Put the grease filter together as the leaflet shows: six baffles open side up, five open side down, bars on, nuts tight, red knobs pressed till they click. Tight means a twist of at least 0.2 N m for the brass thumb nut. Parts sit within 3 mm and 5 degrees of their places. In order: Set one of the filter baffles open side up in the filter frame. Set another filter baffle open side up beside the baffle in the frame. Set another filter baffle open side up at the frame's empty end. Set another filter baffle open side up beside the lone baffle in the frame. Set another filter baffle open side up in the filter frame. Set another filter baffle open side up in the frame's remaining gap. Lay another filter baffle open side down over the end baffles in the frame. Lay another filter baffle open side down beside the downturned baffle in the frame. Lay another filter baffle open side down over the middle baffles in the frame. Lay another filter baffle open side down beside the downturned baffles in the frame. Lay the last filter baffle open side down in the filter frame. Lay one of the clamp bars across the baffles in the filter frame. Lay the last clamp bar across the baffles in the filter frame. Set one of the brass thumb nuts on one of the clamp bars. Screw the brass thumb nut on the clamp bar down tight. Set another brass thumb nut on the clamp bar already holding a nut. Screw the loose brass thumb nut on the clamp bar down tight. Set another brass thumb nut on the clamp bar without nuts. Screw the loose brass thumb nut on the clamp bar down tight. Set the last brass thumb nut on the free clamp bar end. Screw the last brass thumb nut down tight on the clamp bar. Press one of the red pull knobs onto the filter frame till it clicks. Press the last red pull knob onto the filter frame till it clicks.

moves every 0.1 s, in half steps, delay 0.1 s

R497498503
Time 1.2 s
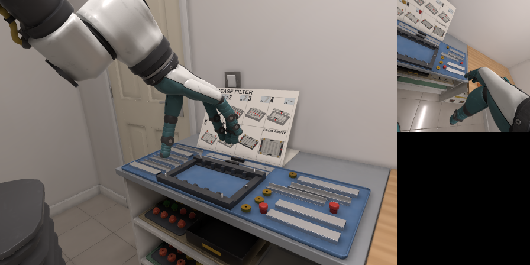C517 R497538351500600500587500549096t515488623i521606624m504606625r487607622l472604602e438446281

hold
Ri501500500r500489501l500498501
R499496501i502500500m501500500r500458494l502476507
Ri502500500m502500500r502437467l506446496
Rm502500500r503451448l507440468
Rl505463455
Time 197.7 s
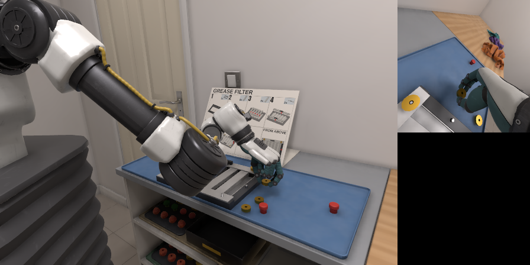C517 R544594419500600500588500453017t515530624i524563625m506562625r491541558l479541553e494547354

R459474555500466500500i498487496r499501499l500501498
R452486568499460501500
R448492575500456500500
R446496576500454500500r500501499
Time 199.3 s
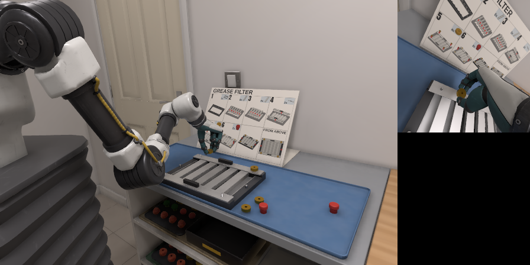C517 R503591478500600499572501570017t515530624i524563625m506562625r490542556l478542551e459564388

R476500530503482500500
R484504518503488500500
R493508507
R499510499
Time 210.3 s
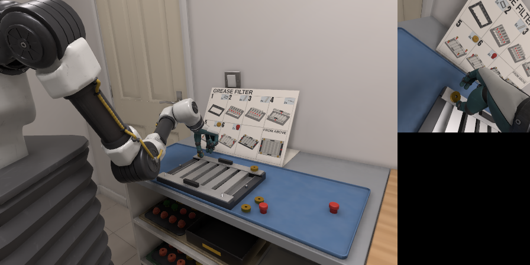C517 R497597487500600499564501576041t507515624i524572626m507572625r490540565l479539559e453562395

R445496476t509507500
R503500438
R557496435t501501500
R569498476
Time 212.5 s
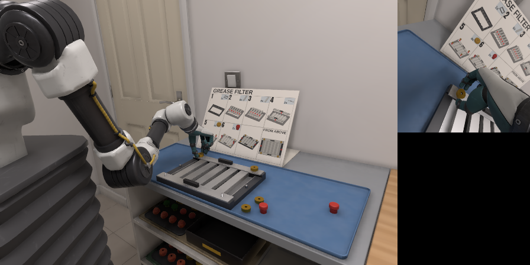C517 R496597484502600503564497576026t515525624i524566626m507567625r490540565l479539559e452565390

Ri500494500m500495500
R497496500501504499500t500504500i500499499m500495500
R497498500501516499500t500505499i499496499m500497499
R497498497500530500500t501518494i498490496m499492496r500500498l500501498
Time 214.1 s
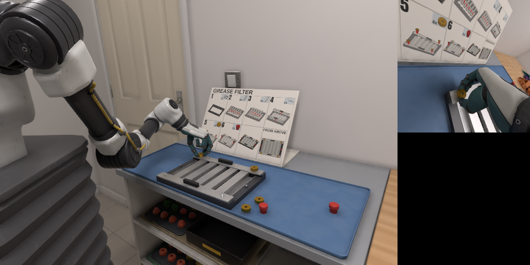C517 R496597484504600500600496508016t509530623i524560625m506563625r490541557l478541551e443558406

R499496499
Rt516531487
hold
Rt517531486i496484493
Rt513524492i497488495m500489495
Rt505508498i499496498m500496498
Rt500499500i500501500m500501500
Rt500497500i500503500m500503500
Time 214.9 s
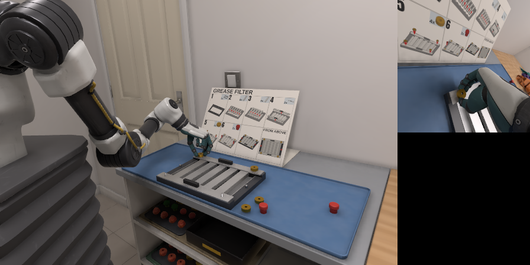C517 R496597484504600500600496508018t509529623i525561625m506563625r490542556l478542551e443558406

Rt501496500i500505500m500505500
Rt504494500i500510500m500508500r500500503l500498504
Rt506495501i499508501m500505501r500499504l500499503
Rt505498501r500498507l501498506
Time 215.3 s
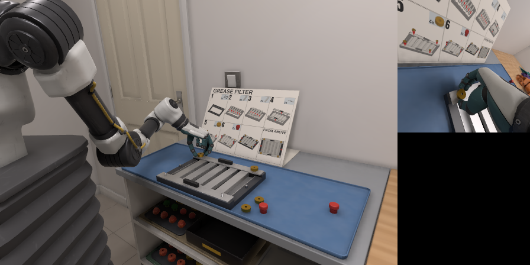C517 R496597484504600500600496507031t511523623i525569625m506570625r490542558l478541553e443558406

R497494497i499500500r500499504l500500503
R497488497r500500503l500500503
R497478497r500500502l500500502
R497466500r500500502
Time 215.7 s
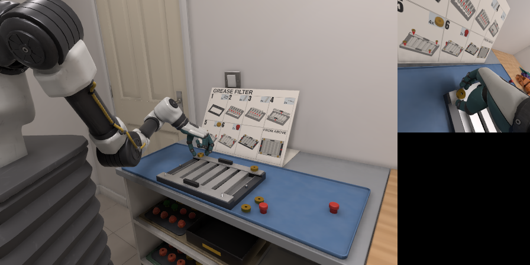C517 R496596484504600500600496507033t515522624i524570625m506571626r490541563l478540557e443558406

R497458500r500500502
R499470499l501500501
Rr500499501
Rl500499501
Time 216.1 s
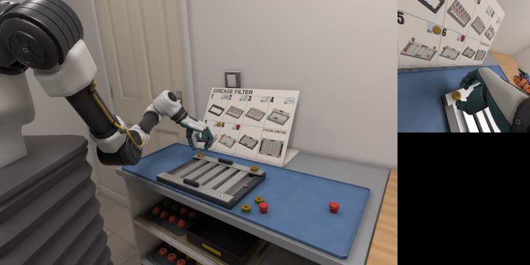C517 R496590484504600500600496507033t515522624i524570625m506571626r490541565l479540559e443558407

Rl500499501
hold
B496505495
B489513487
B481523478
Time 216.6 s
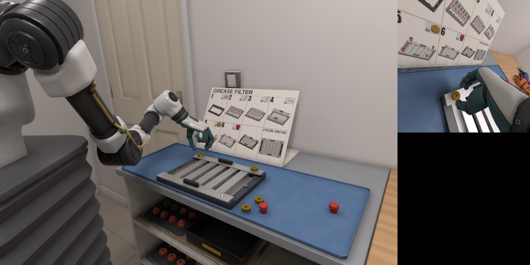C517 R496591480503600500600497505033t515522624i524570625m506571626r490540566l479539560e441558405

B474530470
B470536464
B468539461
B468539462
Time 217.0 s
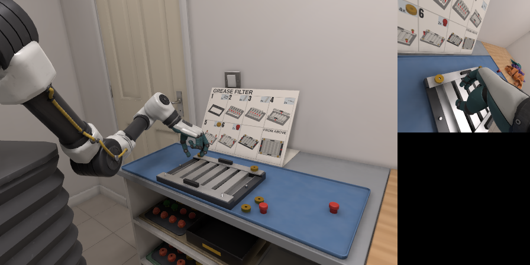C517 R489590460504600500600496495033t515522624i524570625m506571626r490540566l479539560e428558390

B471535465
B475530470
B482522478
B490512488
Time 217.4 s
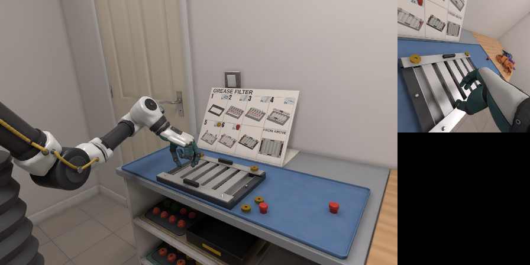C517 R482589442504600500599496486033t515522624i524570625m506571626r490540566l479539560e416558378

hold
hold
hold
hold
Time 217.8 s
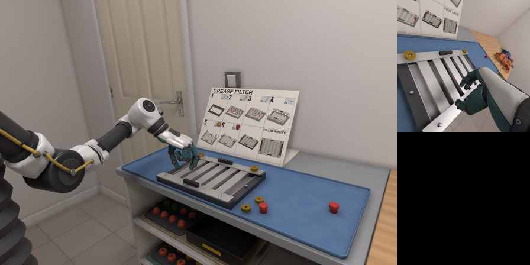C517 R483590442504600500599496486033t515522624i524570625m506571626r490540566l479539560e415558378

hold
hold
hold
hold
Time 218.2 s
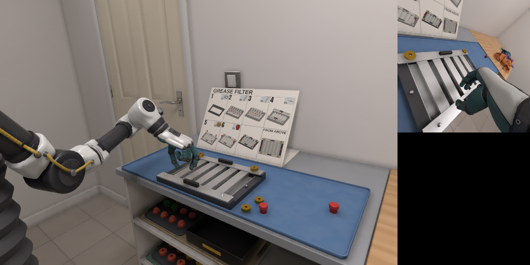C517 R482590442504600500599496486033t515522624i524570625m506571626r490540566l479539560e415558378

hold
hold
R513500490500492500500
R531504477500482500500
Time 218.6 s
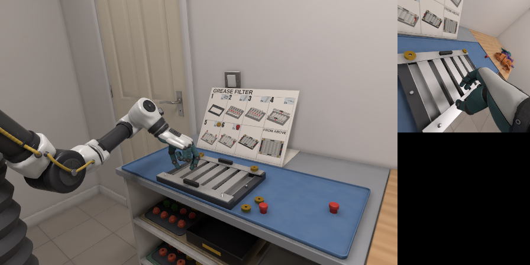C517 R485591441504600500599496490033t515522624i524570625m506571626r490540566l479539560e416558377

R552504462500472500500
R567502453499464501500
R578498448499458501500
R581496448501456501500
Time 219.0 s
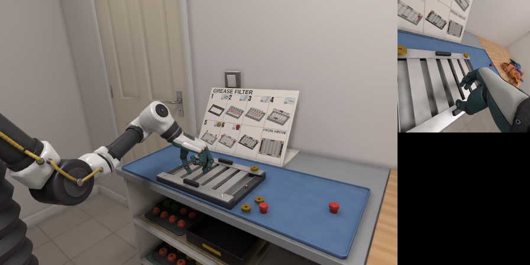C517 R497592433503600499599497513033t515522624i524570625m506571626r490540566l479539560e427561364

R582494446501456501500
R579494446500456500500
R579494446500454500500
R581496445499456501500
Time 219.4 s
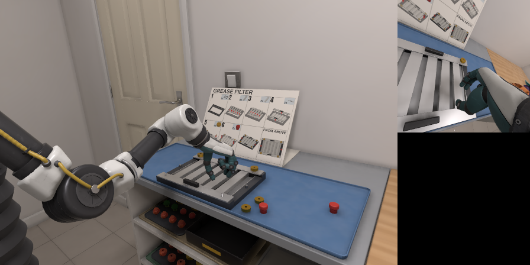C517 R517591420502600500588499548033t515522624i523570625m506571626r490540566l479539560e445556346

R578502448500458503500
R574506452501460501500
R565512458501466501500
R552516465500472500500
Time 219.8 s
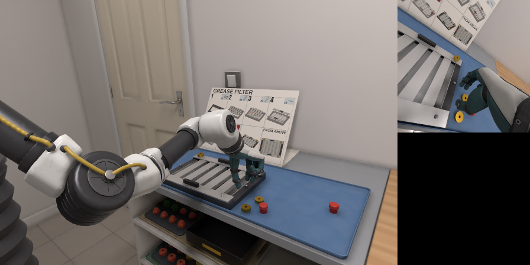C517 R531594411500600500573500568033t515522624i524570625m506571626r490540566l479539560e458546336

R537512475500480500500
R524506482500486500500
R513502490500492500500
hold
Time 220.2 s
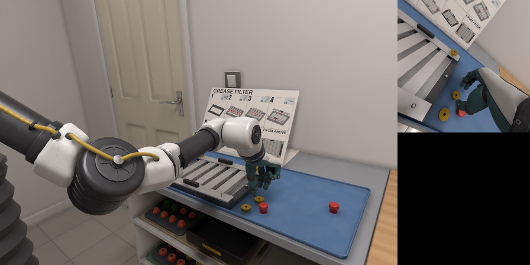C517 R538596407500600500564500577033t515522624i524570625m506571626r490540566l479539560e461543337

hold
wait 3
R494496500
hold
hold
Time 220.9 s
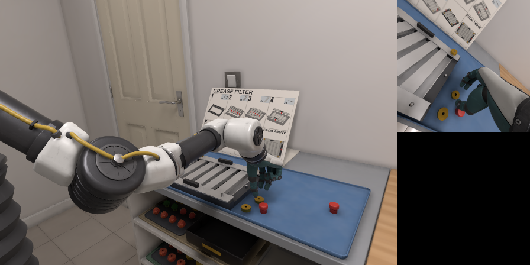C517 R537596407500600500564500576033t515522624i524570625m506571626r490540566l479539560e461543336

hold
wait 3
R496514501
R497532503
R497536503
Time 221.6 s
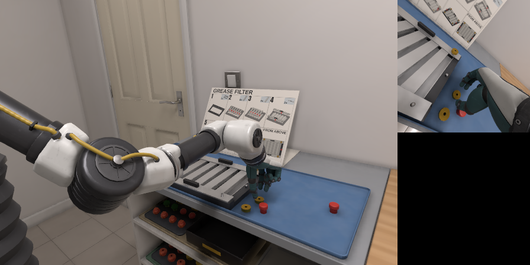C517 R537600408500600500564500576033t515522624i524570625m506571626r490540566l479539560e460544338

R497526503
R496514499
R496506499
hold
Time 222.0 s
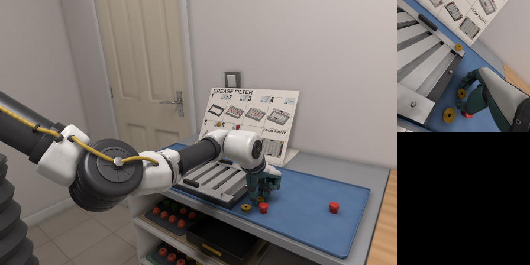C517 R537605408500600500564500576033t515522624i524570625m506571626r490540566l479539560e459545341

hold
hold
Rt500505500i500495500m500494500
hold
Rt500505500i500495500m500494499
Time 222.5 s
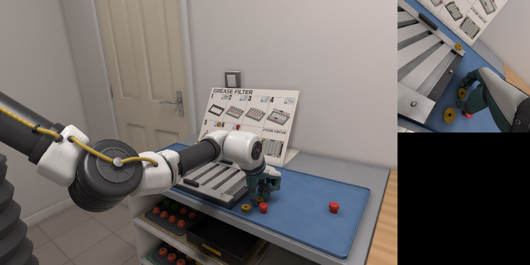C517 R537605408500600500564500576026t515526624i524567625m506567626r490540566l479539560e459545341

Rt500504500i500495500m500494499
Rt500505500i500495500m500495500
Rt500501500i500499500m501500500
Rt501510497i499496499m500497498r500500499l500500499
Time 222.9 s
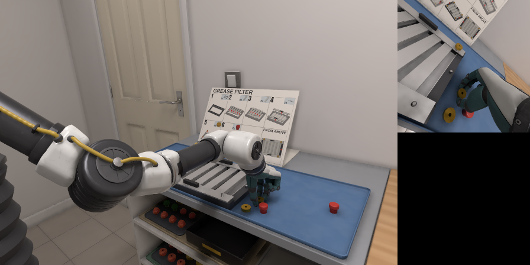C517 R537605408500600500564500576021t515527625i524563626m506564626r490540566l479539560e459545341

Rt502520494i499492497m500492496r500500497l501500497
Rt503526491i498488496m499488495
Rm499488495r500500497l501501497
R497490500t502525491i498487496m499486495r500500497l501500497
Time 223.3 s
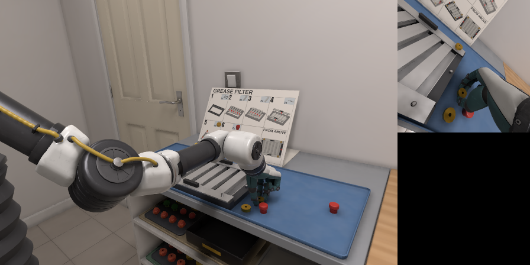C517 R537605408500600500564500576018t515530624i523563625m506564625r490540562l479539556e459545341

R497482500t501517495i499491497m500490496r500500497l500500498
R499468499r500500497l500500498
R499452499r500501497l500500498
R489444503500494500500l500501498
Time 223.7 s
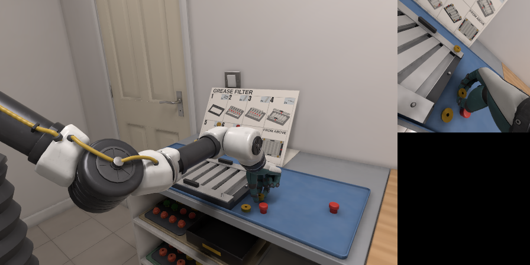C517 R537599408500600500564500576018t515529624i524562625m506563625r490540559l479539554e460544338

R473448513500486500500
R455460525500476500500t502518494r499501498l500501499
R438472537500466500500
R426484545500460500500
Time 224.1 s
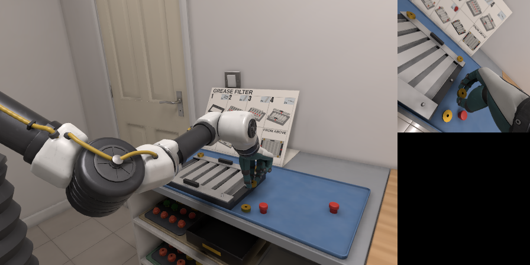C517 R527591414501600500548500588018t515529624i524562625m506563625r490541557l478541552e461543334

R421492548500456500500t502521493i498491497m499490496r500502499l500501499
R416496549501454501500t502519494i499492497
R416496549501452501500t502521493i498491497
R416496549500454500500t503523492i498490497m500488495
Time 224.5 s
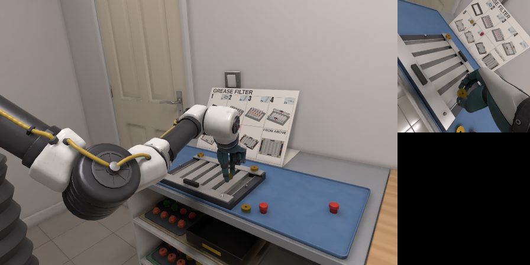C517 R512591423500600500520500598018t515529624i524562625m505563625r490543556l478542551e458546338

R415494551500454500500t503525491i498489497m500487495
R415496551499454501500t503522493i499490497m500489496
R419496549499454501500t502519494i499491497m500490496
R416496549501454501500t502517495i499492497
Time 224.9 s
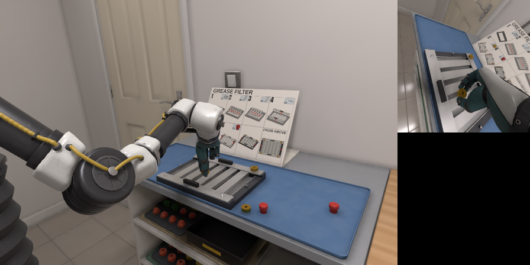C517 R493591435500600500482500598018t515530624i524562625m506563625r490543556l478542551e452550348

R416496549501454501500t502519494i498491497
R418498548500454500500t502518495i498492498
R422498547500456500500t502519494
R429500539500462500500t502518495
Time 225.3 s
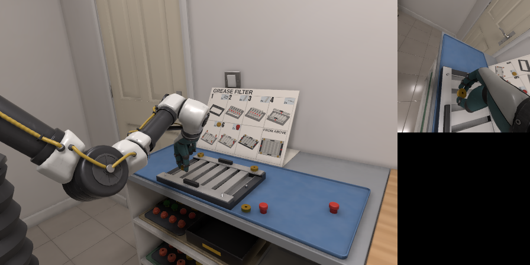C517 R478591445500600500454500589018t515529624i523562626m506563625r490543556l478542551e445552361

R439500535500468500500i499492497
R450500527500474500500
R465498518500480500500
R477502511500488500500
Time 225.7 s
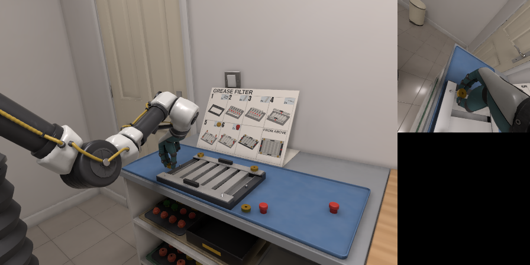C517 R468592451500600500437500578018t515529625i524562625m506563625r490543556l478542551e439552370

R490510504
R497510500
R499502499500500500500
hold
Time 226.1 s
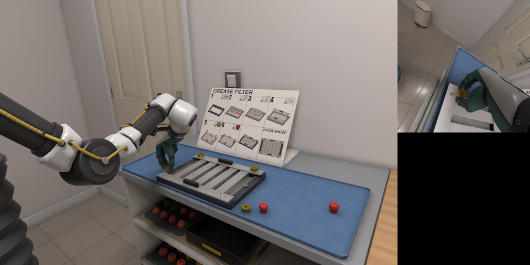C517 R467594451500600500436500577018t515529625i524562625m506563625r490543556l478542551e438552371

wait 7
R499496499
hold
hold
hold
R489496480
R483498466
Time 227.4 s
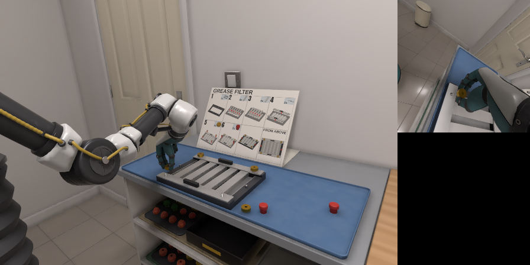C517 R466594450500600500436500577018t515529625i524562625m506563625r490543556l478542551e438552370

R486500472
R493500490
R497502500
R496506501
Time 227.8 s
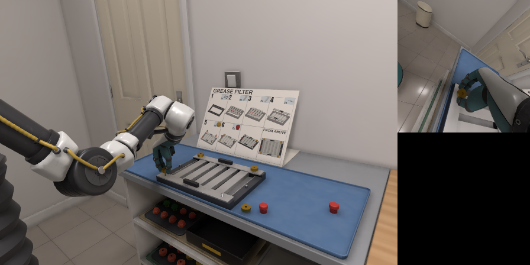C517 R465595447500600500436500577018t515529625i524562625m506563625r490543556l478542551e438555366

R497508500
R497510497
hold
Rt502519493
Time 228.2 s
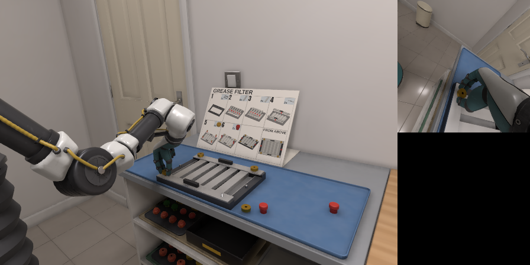C517 R465597447500600500436500577018t515530624i524562625m506563625r490543556l478542551e437555366

Rm500489495
Rt502519494
Ri499491497
Rt502521493i498490497m499488495
Rt501517495i498492498m499490496
Rt500506499i499497500m500497499
R499498499t500499500i500501500m501501500
Rt500497500i500503500m501503500
Rt500495500i500505500m500505500
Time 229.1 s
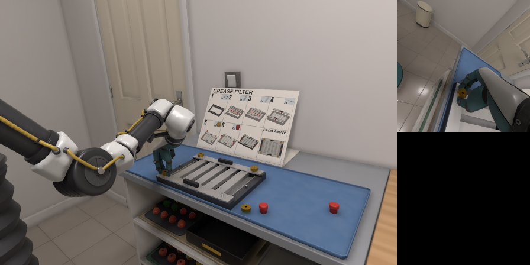C517 R465597447500600500436500577022t515528624i524565626m507566626r490543556l478542551e437555366

Rt500492500i500508500m500507500r500498504l500499501
Rt500495500m499506500r500499504l501498505
Ri500503500m500502500r500498507l500499504
Rl500499503
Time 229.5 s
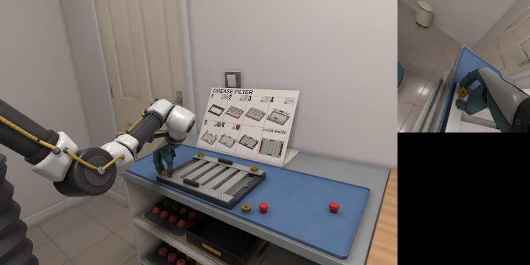C517 R465597447500600500436500577035t515522624i524572626m506573626r490541560l478540554e437555366

Rm500499500r500499505l500500502
R494496497r500500502
R483496489r500500502l501500502
R473498476
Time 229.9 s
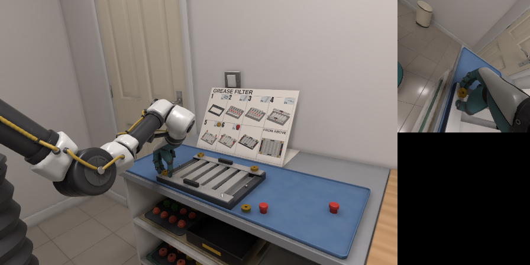C517 R464597447500600500436500577035t515521624i524572626m506572626r490540565l478540557e437556365

R485498470l500500502
R509496475
R542496509l500500501
R564498547
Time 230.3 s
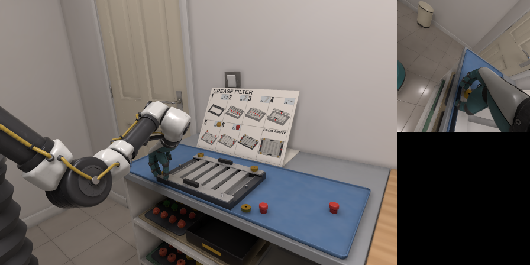C517 R465597443500600500436500576038t515521624i524572626m508578627r490540566l478540559e439556362

R535496561m499494498
R482496549m499496499
R438496508m500499500
R429494466
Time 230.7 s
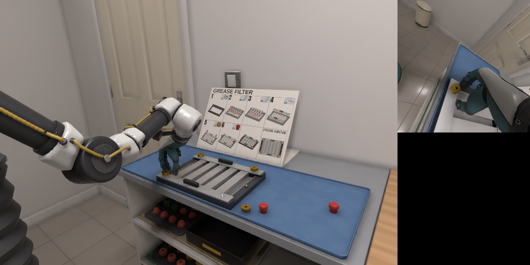C517 R466597453499600500436500577035t515521624i524572626m506571625r490540566l478539559e436553371

R465496439
R507496442t507507500
R554498486t502503500
R572500541
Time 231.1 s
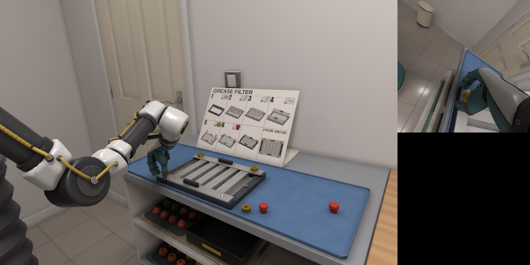C517 R464597442500600500436499576037t515522624i524572626m508576626r490540566l478539559e438556361

R542498562
R487498552i499495499
R442496513
R428492467
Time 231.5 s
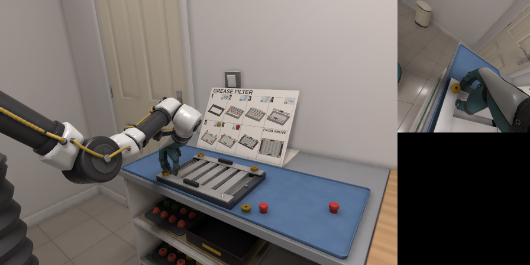C517 R467597453499600500436500577034t515522625i524572626m507572626r490540566l478539559e437553371

R461496441t501500500
R502496439t507506500
R550496482t502503500
R573500537t500501500
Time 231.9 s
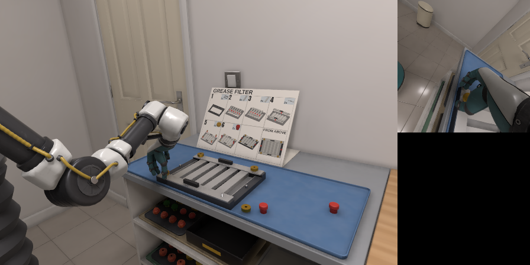C517 R464597442500600500436500576036t516522625i524572625m508575626r490540566l478539559e438557361

R547498564
R493498555
R443498517
R427494472
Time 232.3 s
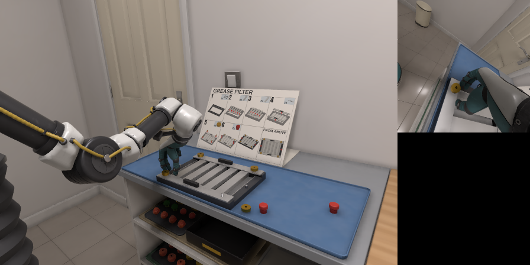C517 R467597453499600500436500577034t515522625i524572625m507572626r490540566l478539559e437553371

R458494441
R499496436t508506500
R545496477
R572500533t501501500
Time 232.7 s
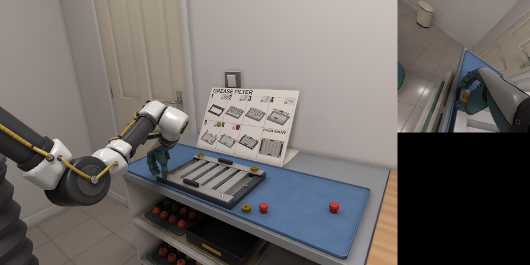C517 R462597442501600500436500577035t515522625i524572625m507572626r490540566l478539559e438557361

R549498561t499500500
R498498558m498493498
R449498523m499499500
R428494476
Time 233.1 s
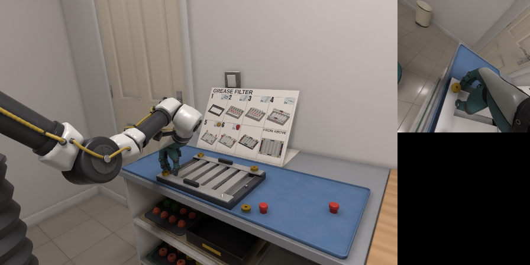C517 R467597453499600500436500577034t515522625i524572625m506571625r490540566l478539559e437552372

R453494442
R492496435t507505500
R540496472
R572498527
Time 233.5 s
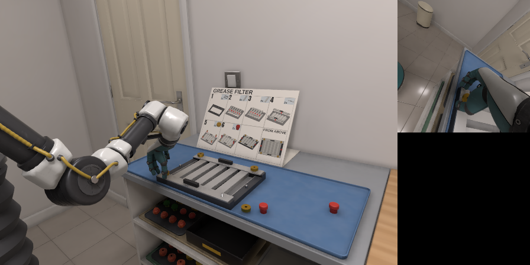C517 R462597442501600500436500577035t515521625i524572625m506572626r490540566l478539559e438557361

R554496560m500498499
R503498559m500493498
R469498540i498495499m500499499
R472494517i499499500
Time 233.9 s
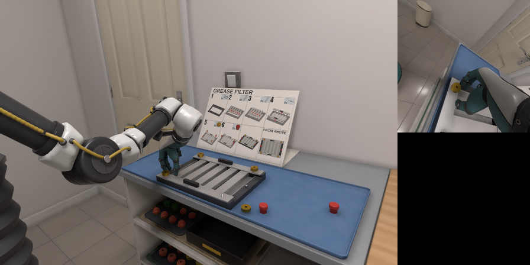C517 R467598453499600500436500577034t515522625i524572625m506571625r490540566l478539559e438551373

hold
hold
hold
hold
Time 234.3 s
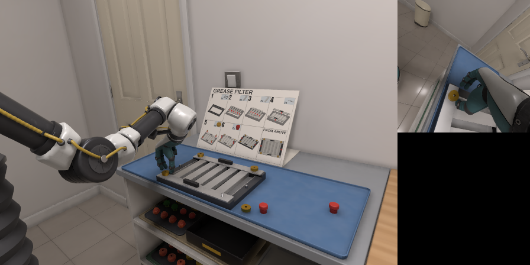C517 R466597453500600500436500577034t515522625i523572625m506572625r490540566l478539559e437551373

hold
R497496500
R497496500
hold
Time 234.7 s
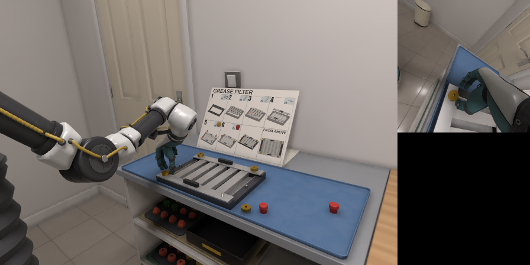C517 R466597454500600500436500577034t515522625i523572625m506572625r490540566l478539559e437551373

hold
R469498474
R446498449
R468498433t503501500
R510496445t507506500
